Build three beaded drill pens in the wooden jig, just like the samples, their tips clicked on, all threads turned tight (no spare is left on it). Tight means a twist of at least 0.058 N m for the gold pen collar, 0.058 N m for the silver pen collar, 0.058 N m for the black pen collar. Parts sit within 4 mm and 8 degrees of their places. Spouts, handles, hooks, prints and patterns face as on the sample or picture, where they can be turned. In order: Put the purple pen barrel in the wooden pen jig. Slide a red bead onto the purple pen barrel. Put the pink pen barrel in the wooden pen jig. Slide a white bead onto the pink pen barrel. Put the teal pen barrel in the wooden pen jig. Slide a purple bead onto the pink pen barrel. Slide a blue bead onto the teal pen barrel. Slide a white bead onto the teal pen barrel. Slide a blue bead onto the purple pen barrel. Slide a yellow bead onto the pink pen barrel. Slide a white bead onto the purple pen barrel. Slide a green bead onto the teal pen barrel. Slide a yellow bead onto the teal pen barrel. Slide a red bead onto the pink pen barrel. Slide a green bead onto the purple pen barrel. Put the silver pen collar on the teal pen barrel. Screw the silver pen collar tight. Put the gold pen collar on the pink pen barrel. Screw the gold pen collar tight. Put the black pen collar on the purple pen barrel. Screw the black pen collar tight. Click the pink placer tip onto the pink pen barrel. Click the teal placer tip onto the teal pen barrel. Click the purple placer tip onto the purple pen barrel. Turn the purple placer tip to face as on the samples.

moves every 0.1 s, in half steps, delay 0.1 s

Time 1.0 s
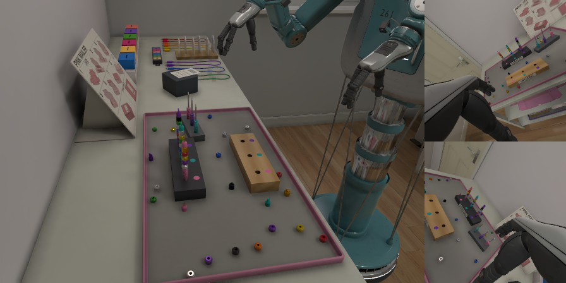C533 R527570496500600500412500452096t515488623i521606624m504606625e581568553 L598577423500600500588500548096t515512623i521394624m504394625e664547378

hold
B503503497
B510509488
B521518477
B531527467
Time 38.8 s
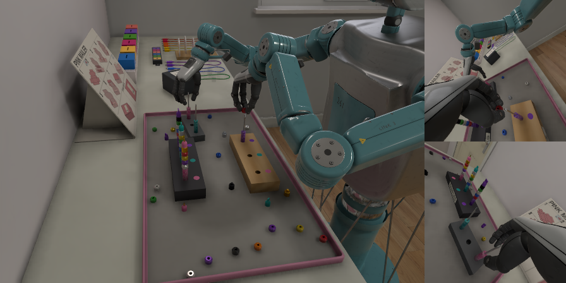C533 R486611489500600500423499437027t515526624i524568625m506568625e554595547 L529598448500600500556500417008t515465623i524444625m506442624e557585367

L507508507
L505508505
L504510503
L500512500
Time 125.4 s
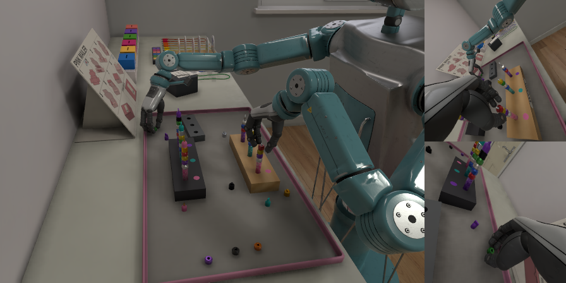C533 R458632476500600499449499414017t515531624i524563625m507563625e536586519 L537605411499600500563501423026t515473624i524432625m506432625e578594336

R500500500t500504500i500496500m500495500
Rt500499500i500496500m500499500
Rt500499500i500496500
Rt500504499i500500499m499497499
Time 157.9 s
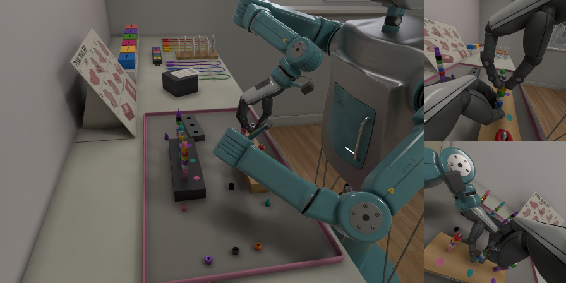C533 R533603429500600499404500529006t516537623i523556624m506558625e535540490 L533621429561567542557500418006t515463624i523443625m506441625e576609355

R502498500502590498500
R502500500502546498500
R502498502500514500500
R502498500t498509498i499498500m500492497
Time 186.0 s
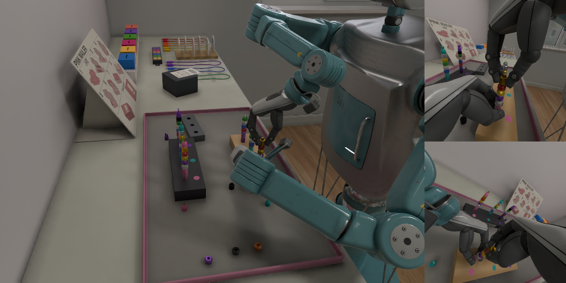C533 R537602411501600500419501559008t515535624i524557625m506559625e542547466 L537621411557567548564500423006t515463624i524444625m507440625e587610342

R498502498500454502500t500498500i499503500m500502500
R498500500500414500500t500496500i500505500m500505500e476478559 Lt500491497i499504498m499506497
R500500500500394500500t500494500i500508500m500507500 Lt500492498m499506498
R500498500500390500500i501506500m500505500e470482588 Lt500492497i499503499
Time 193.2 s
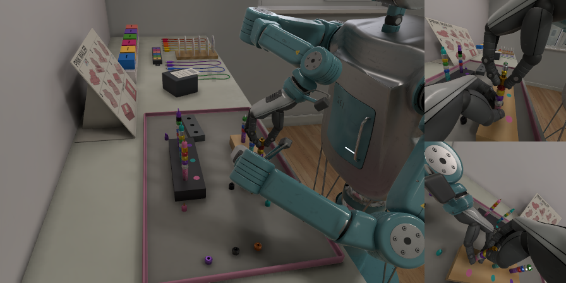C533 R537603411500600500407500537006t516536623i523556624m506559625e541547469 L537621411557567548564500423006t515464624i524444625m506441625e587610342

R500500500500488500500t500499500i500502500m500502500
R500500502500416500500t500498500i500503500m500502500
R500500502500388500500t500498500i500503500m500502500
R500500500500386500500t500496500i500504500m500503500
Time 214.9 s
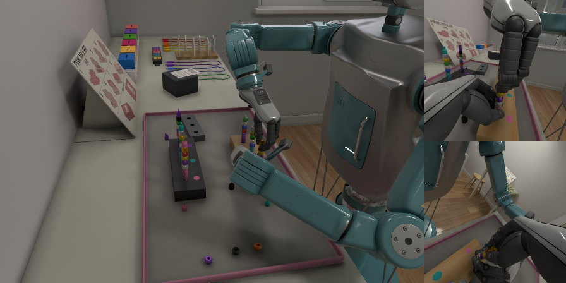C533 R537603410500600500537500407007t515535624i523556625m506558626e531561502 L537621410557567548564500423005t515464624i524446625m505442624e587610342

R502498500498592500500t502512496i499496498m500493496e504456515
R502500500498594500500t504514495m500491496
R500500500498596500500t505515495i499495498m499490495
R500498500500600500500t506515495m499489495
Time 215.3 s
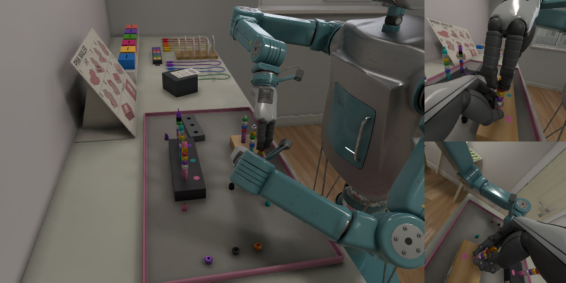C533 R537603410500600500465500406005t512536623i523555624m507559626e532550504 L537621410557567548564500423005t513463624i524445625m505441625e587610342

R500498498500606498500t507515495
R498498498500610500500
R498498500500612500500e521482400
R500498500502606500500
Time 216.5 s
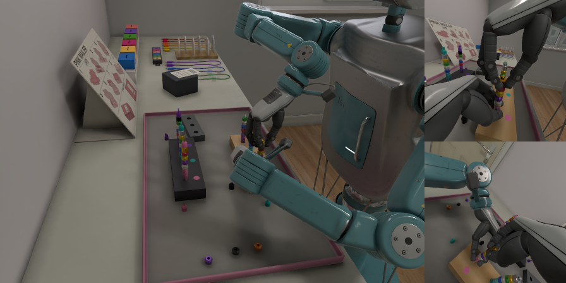C533 R537603410500600499405500468004t516537624i523553624m507559626e534547486 L537621410557567547563500423005t512462623i524445625m506439626e587610342

hold
R500500502500488500500t501509497i500497499m499492496e498496512 Lt503489497i498506498m500508497
R500500502502472500500t500501500i500499500m500499500 Lt500499500i500501500m500501500
R500500502502438500500t500499500i500501500m500501500 Lt500501500i500499500m500499500
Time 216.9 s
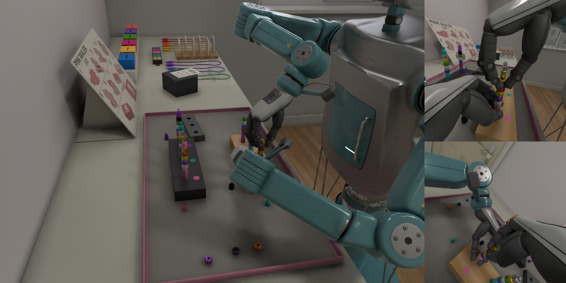C533 R537603410500600499406500466004t516537624i523553624m507559626e534547487 L537621410557567547564500423005t512462623i524445625m506439626e587610342

R500500500500406498500t500499500i499502500m500501500e489510577 Lt500501500i500499500m500498500
R500500502498394498500t500499500i500502500m500502500 L498502500t500501499i500498499
R500500502498396500500t500498500i500502500m500503500e495514566 L496502499t500502499i500498499m500498499
R498500500498402500500t500493500i500508500m500507499 L496502497t501507500i500492500m500494500
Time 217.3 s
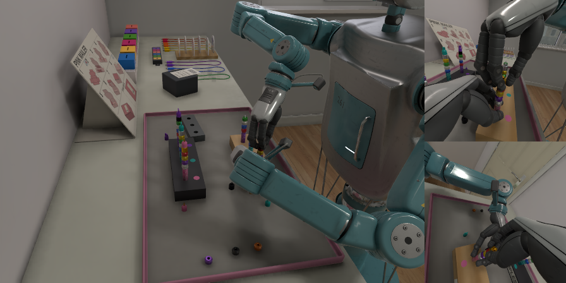C533 R537603410501600501440501420009t516535624i523556624m507561626e532549500 L536621410557567547564500423010t512464624i524442625m506437626e587610342

R498500500498408500500t499494500i500510501 Lt502508501m500496500
R498500500498410500500i500507501m500503499 Lt503499501i499503500m501504500
R498500500498408500500 Li499505500
R500500498500406500500m500499500 Lm500506499
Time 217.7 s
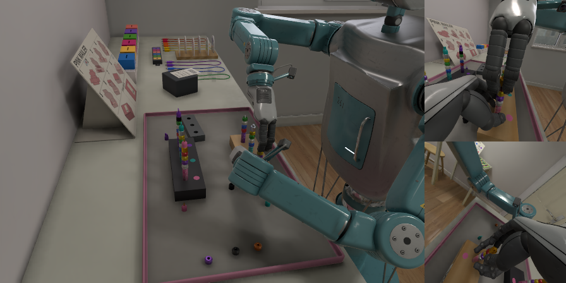C533 R537603410501600501503501400022t515529624i523565625m507567625e531555506 L536621409557567548564500423020t514470624i524437625m506434626e587610342

R502500498500422500500 Lt500496500i500504500m500506500
R502500500498448500500 Lt500496500i500504500
R500500500500474500500 L500500500t500499500i500505500m500499500
R500500500 Lt501495498i499502499m499504498
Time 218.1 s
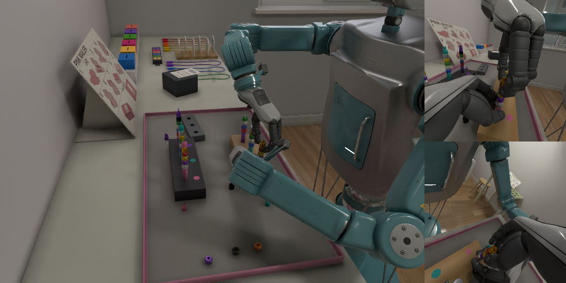C533 R537603410501600500556499417023t515528624i523565625m507566625e531563498 L536621409557567548564500423009t515466625i524443626m507440626e586610342

Lt501486495i499505497m499508496
Lt502481493i498508497m499511496
Lt502485495i499507498m500509497
Rt500504500i500497500m500496500 Lm500509496
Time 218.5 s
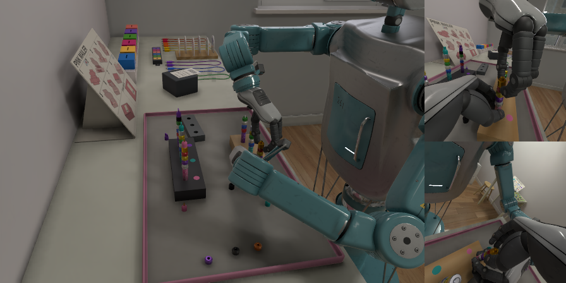C533 R537603410501600501557500418023t515528624i523565625m507566625e531563497 L536621409557567548564500423006t515464624i524444625m506441625e586610342

R503500496t500505500i500496500m500495500
R503500492i500496500m500495500 Lt501486495
Rt500504500i500496500m500495500
Rt500504500i500496500m500495500
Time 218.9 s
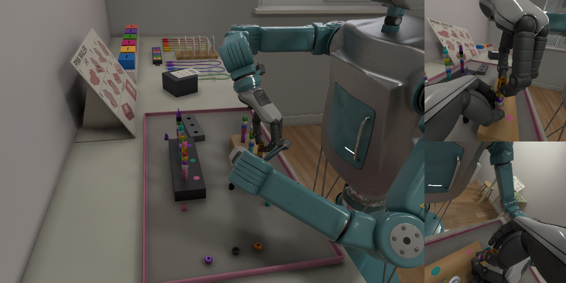C533 R537603409501600501557500418014t515532624i523562625m507562625e531563497 L536621409557567548564500423006t515464624i524444625m507441625e586610342

Rt500499500i500496500m500496500
R500500500500504500500t500503499i500500499m500499499
R499500504500516500500t501510497i500498499m499497498
R497500508500534502500t501518494i499495498m499494497
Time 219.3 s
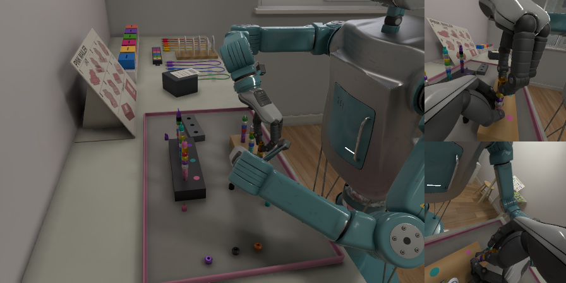C533 R537603409501600501555500417010t516533624i523558625m507558625e531562498 L536621409557567548564500423006t515464624i524445625m507441625e586610342

R497500506500562502500t501517494i499494498m499492496
R498500502500584500500i499495498m499490495
R500500500500592500500t500512496m499488495e505442531
R500500502500592500500i500499500e504458513 Lt503487496
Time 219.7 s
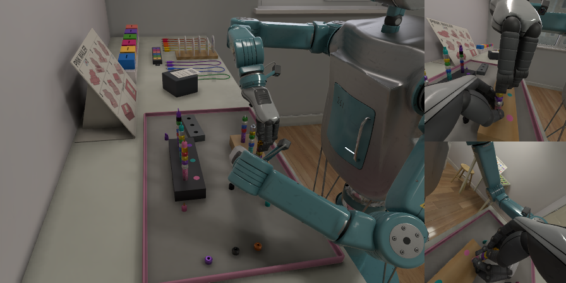C533 R537603410500600501511501401002t516539623i522552622m506560625e531555505 L536621409557567548564500423006t514463623i524444625m507440626e586610342

R500500500500594500500m500488495e501482492 Lt504486495i498507497m498511495
R498500500498596500500t500508497i500501500m500489495 Lt504485495i498509496m498513494
R498500500498598500500t501507498i500502501m500490496 Lt505483494i497511495m499514493
R498500500500598500500t501508497i500501500m499490495 Lt505483493i497512495m499515493
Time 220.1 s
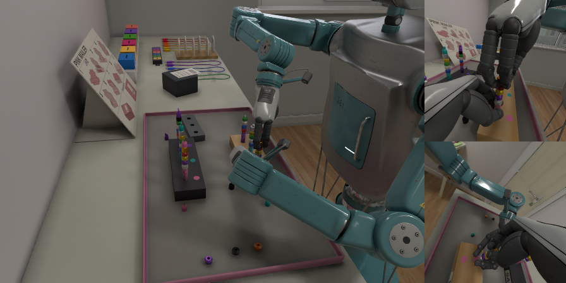C533 R537603410500600500447500415001t515540623i522552623m506559625e531551501 L536621410557567547563500423006t514461623i524442625m506439626e586610342

R498500502502598500500t500508497i500499500m499489495e511476423
R500502502502598500500t500509497i500498499m499487494
R499502504502598500500t501510496m499490496
R500500502500468500500i499497499m499490496e495502528 L500500500500500500500
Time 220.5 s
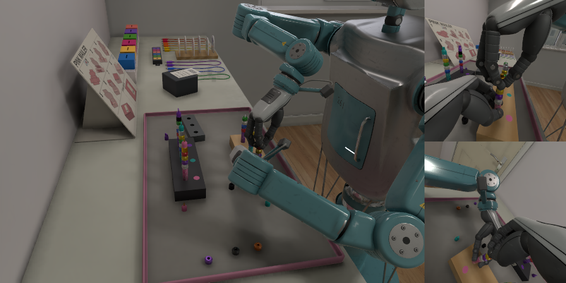C533 R537603409500600499405500468000t516543622i523553623m507558625e534548484 L536621410557567547563501422005t514461623i524442625m505439626e586610342

hold
Rt501507497
hold
hold
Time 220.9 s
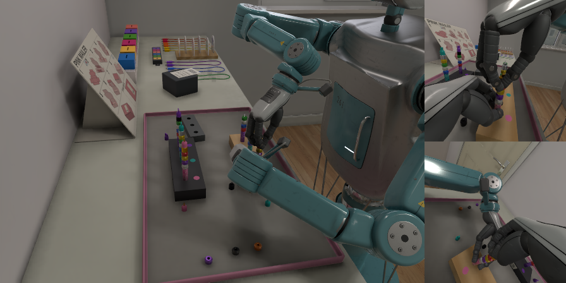C533 R537603409500600499415499448000t516546621i523554624m506555624e533548492 L536621411558567547563501422006t514461623i524442625m505439626e586610343

Rt501507497i500495498
hold
hold
R499492504
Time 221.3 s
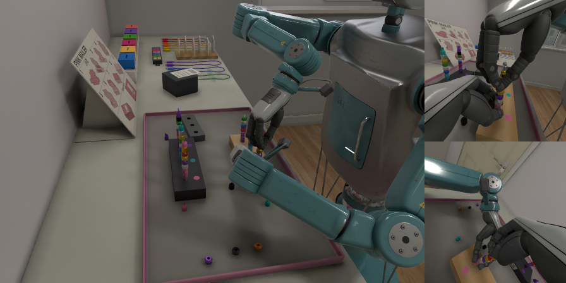C533 R537603409500600499415499448000t516546621i523554624m506555624e533548492 L536621410557567547563501422006t514461623i524442625m505439626e586610343

R499484504t500503499i499498499m500496498
R500480502t499495502i500502501m500501500 Lt504484494i497513494m500515492
R500480502t498488504i500506502m500505501
R500480502t498483503i501511502m500512501
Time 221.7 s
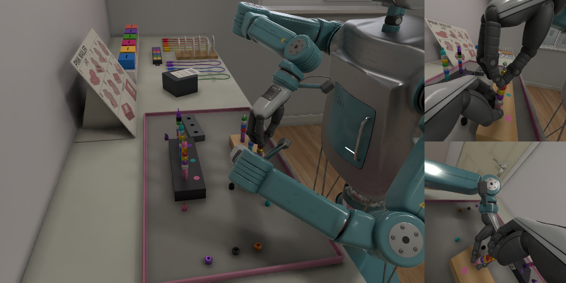C533 R537600409500600499415499448000t517545621i523555624m507555624e533547492 L536621410557567547563501422006t515462623i523443625m505440626e586610343

R500480500t499484502i500511501m500514501 L498500498t502486495i499508497m500510496
R500484500t500490500m500508500 Lt500494498i500502500m500502500
R500488500t500496500m500502500 Lt499499500i500498501m500498501
Lt499500499i500498500m500497500
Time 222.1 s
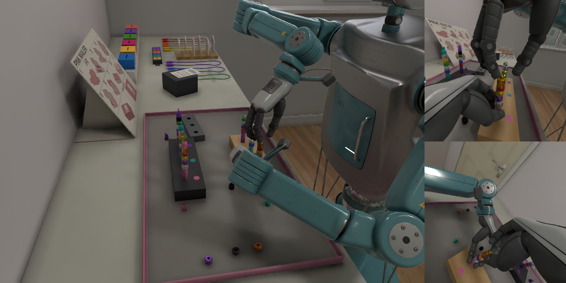C533 R537597409500600499415500448026t515527624i524567626m507569625e533545492 L536621410557567547563501422006t516464624i523444625m505442625e586610342

Lt499500499i500498500m500497500
Lt500501499i500497500m500497500
Lt500506500i500493500m500494500
Lt500508501i500492500
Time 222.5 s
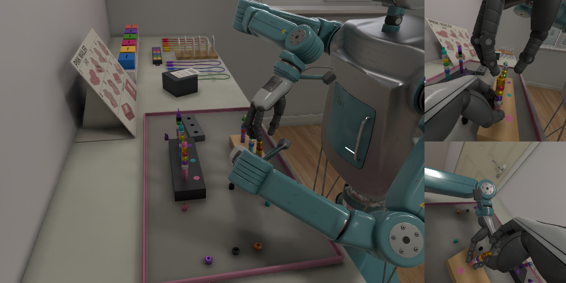C533 R537596409500600499415500448027t515526624i524567626m507568625e533545492 L536621410557567547563501422012t515466623i523440625m505437625e586610342

Lt500507501m501496500
Li501497500
hold
Lt500501500
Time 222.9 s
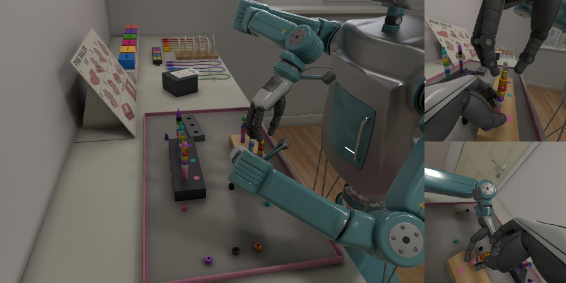C533 R537596409500600499415500448027t515526624i524567626m507568625e533545492 L536621410557567547563501422025t515473624i523433625m506432625e586610342

hold
hold
R500500502502500500500 Lt500498500m500501500
R499500506502494500500 Lt501491498i499504499m500504499
R499500504502460498500 Lt500498500i500501500m500501500
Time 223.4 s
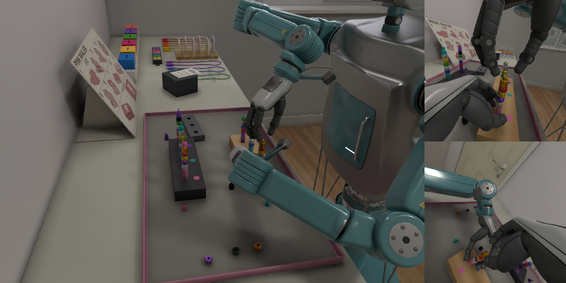C533 R537596410500600500416500446027t515526624i524568626m507568625e533545493 L536621410557567547563501422022t515471624i524433625m506434625e586610342

R500500502500424498500 Lt501491498i499505500m500505499
R500500502500406498500 Lt499504501i500499501m500499501
R500500502498402500500 L498500498
R498500500498402500500
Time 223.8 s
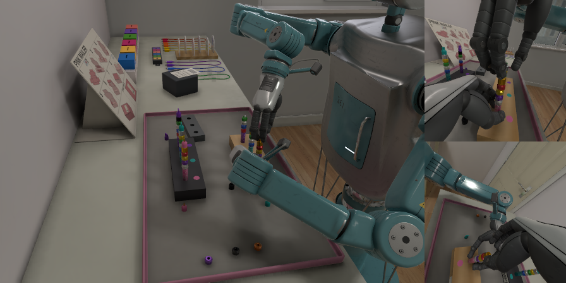C533 R537596410501600502453502412027t515526624i524568626m507568625e532549502 L536621410557567547563501422018t515468623i523435625m506435625e586610342

R498500500498400500500 Lm500499500
R498500500500400500500
R500504500498406500500 Lt500501500
R502520498498440500500
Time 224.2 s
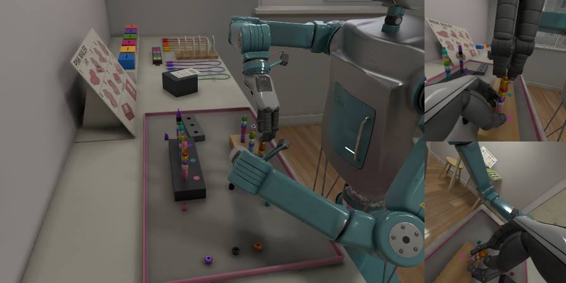C533 R537596410501600501522501402027t515526624i524568626m507568625e531558504 L536621410557567547563501422024t515472624i524434625m506434625e586610342

R502536500500474500500t500502500i500498500m500498500e500522490 Lt500497500i500503500m500503500
R500536502500484502500t500506499i500497499m500498499 Lt500496500i500505500m500505500
R500526500500480500500t500502500i500499500m500498500 Lt500496500i500505500m500505500
R500514500500484500500 Lt500496500i500506500m500505500
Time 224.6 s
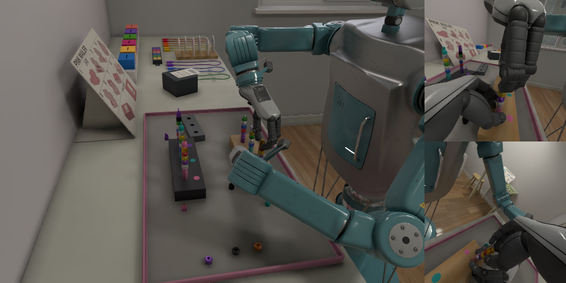C533 R537603410501600500546500411021t515529624i524565625m507566625e531565500 L536621410557567547563501422016t515469624i524438626m506438625e586610342

Lt500496500i500506500m500505500
R500500500500488500500t500499500 Li500506500m500505500
R500500500500480500500 Lt500501500i500506500m500503500
Lt501496499i500503499m500502499
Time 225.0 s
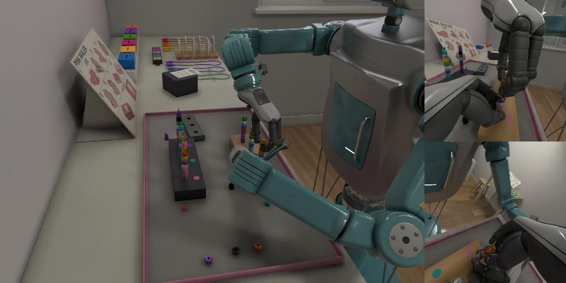C533 R537603410501600500555500416023t515528624i524566626m507566625e531566498 L536621410557567547563501422010t515468625i524444626m506442626e586610342

R500498500500494500500 Lt502486496i499506497m499506497
R500498500 Lt502477492i498509496m499509495
Lt503477491i497510496m499510495
Lt502477491i497511495m500511495
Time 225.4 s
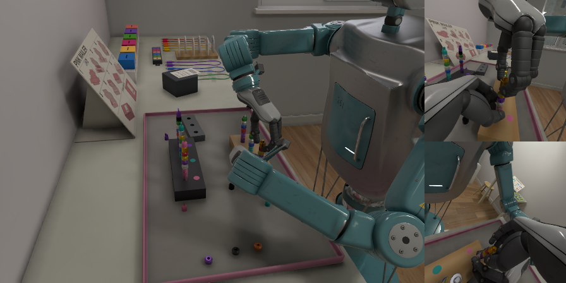C533 R537603410501600501557500418023t515528624i524566626m507566625e531566497 L536621410557567547563501422006t515465624i524444626m506443625e586610342

R502500498t500505500i500494500m500495500 Li497512495
R507500497
R507500495i500494500m500495500
Rt500504500i500494500m500495500
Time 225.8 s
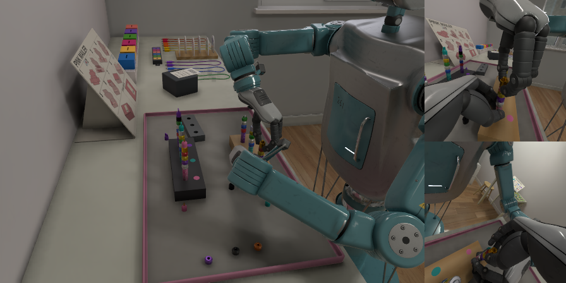C533 R538603410501600500557500418014t515532624i524560626m507561625e531566497 L536621410557567547563501422006t515465624i524445625m507443625e586610342

Rt500502500m500495500
R500500500500502500500t501504499i500498499m500499499
R500500502500508500500t501510497i499497498m499497498
R495500505500520500500t502517494i499494497m499494496
